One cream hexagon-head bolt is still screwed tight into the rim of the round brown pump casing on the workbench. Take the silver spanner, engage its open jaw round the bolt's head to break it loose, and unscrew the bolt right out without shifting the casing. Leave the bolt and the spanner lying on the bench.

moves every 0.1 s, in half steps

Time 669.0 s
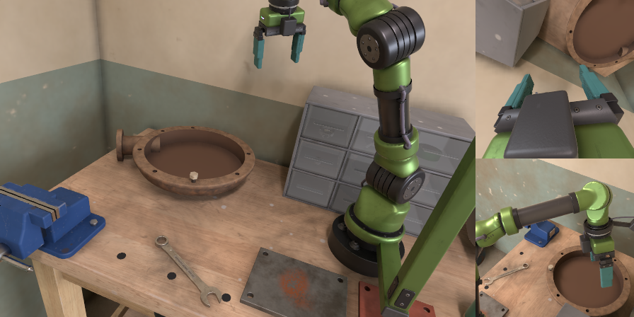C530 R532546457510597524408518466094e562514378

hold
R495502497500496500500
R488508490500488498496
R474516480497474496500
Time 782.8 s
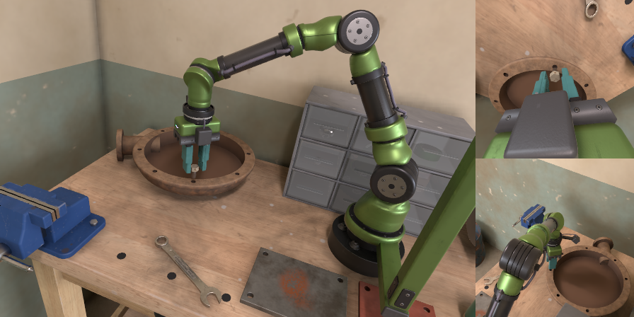C530 R488606413500600500409500458029e559517409

R500496500500598500500
R500498500500612500500
R500500500500618500500
R500500500500618500500
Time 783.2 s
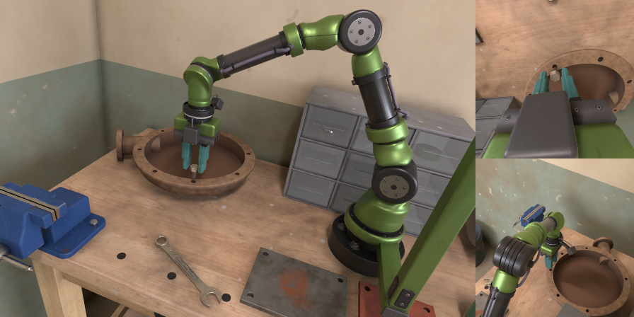C530 R488605413500600500406500535029e559516405

R500502500500618500500
R500502500500618500500
R500500500500620500500
R500500500500620500500
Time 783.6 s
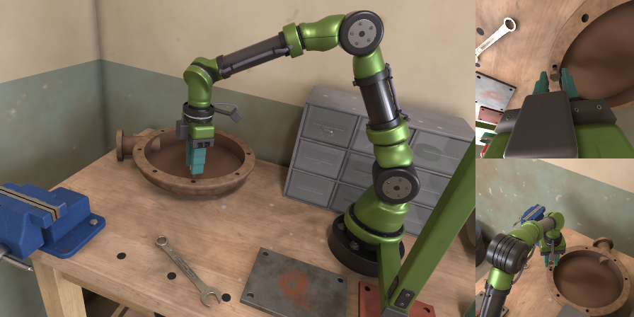C530 R488605413500600500469500595029e558516401

R500500500500618500500
R500500500500618500500
R500500500500620500500
R500502500500620500500
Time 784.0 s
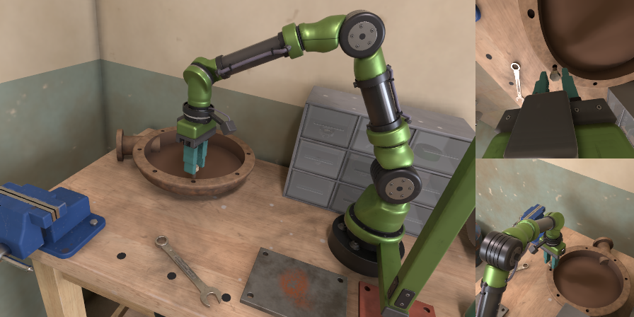C530 R488605413500600500555500584029e557516398

R500502500500618500500
R500500500500618500500
R500500500500618500500
R500500498500618500500
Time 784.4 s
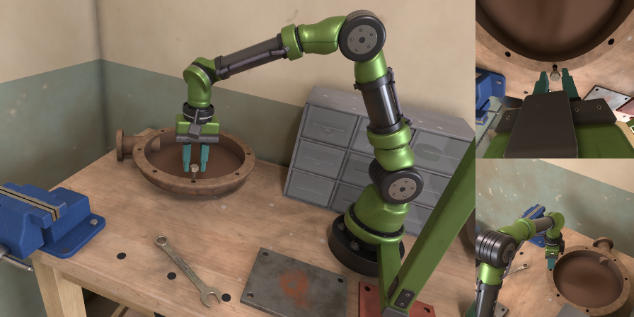C530 R488605413500600500599500510029e556516393

R502502498500620500500
R500502500500620500500
R500500502500618500500
R500500500500618500500
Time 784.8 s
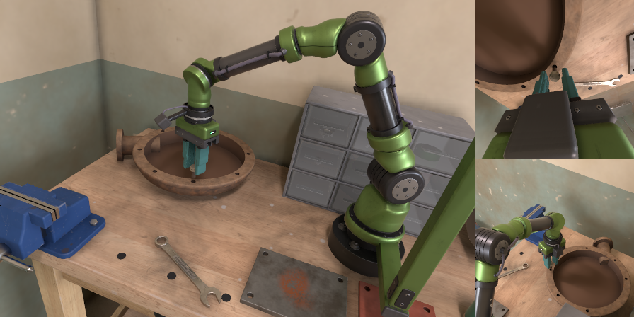C530 R488606413500600500570500429029e555517389

R500500500500614500500
R500500500500606500471
R500500500500576500500
R500500500500534500500
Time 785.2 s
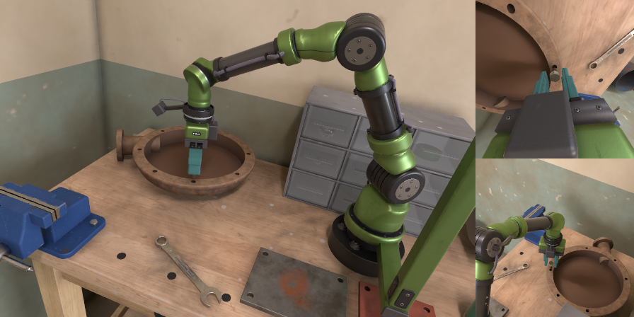C530 R488606413500600500503500400029e554518385

hold
hold
R500500498500500500500
hold
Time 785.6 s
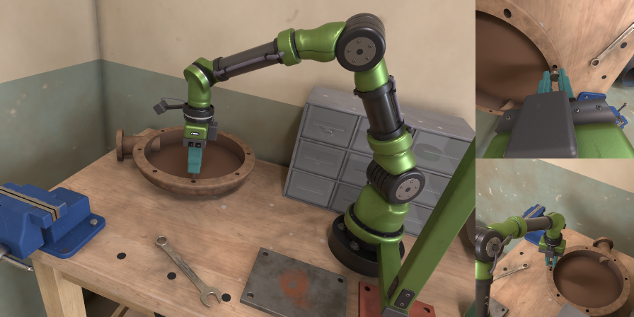C530 R488606413500600500499500400018e554518385

R500500498500474500500
R500500498500432500500
R500500498500400500500
R500500498500386500500
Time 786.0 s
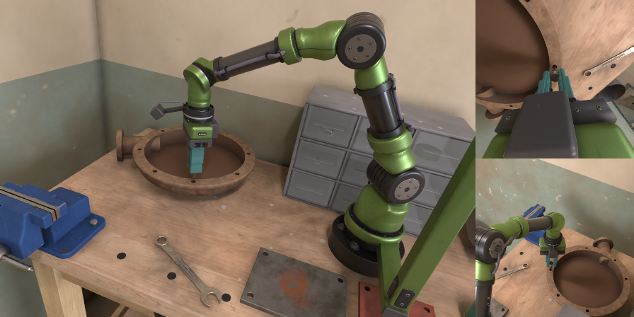C530 R488606413500600500532500405018e554517387

R500500498500382500500
R500500498500380500500
R500498498500380500500
R500498498500380500500
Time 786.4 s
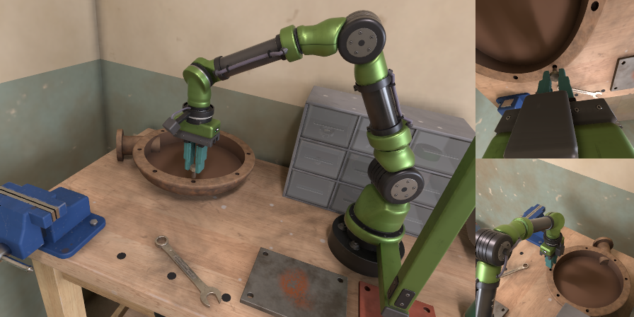C530 R488606413500600500597500475018e556516392

R500498498498380500500
R500498500498380500500
R500498500500382500500
R500500500500382500500
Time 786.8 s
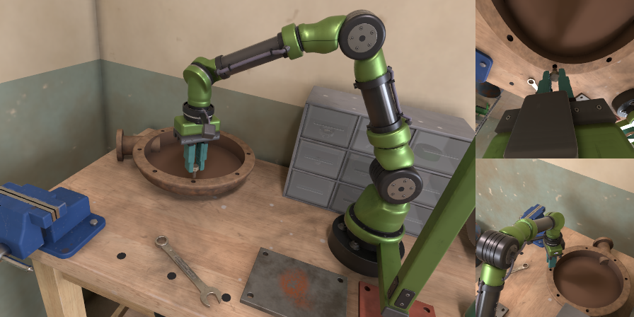C530 R488605413500600500580500560018e557516396

R500500500500382500500
R500500500500382500500
R500498500500380500500
R500498500500380500500
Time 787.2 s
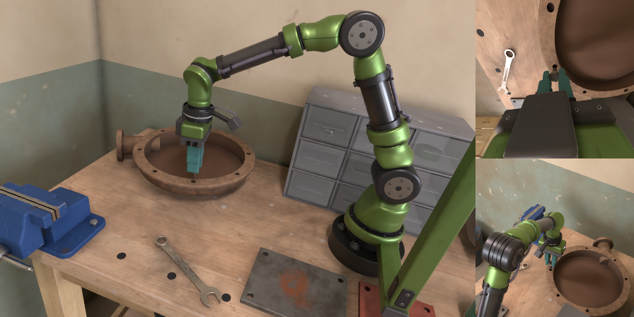C530 R488605413500600500503500600018e558516400

R500498500500382500500
R500500500500382500500
R500500500500380500500
R500500500500380500500
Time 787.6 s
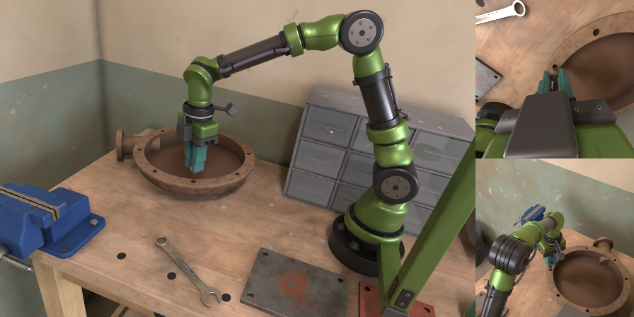C530 R488605413500600500424500565018e559516404

R500500500500382500500
R500500500500382500500
R500498500500386500500
R500498500500392500500
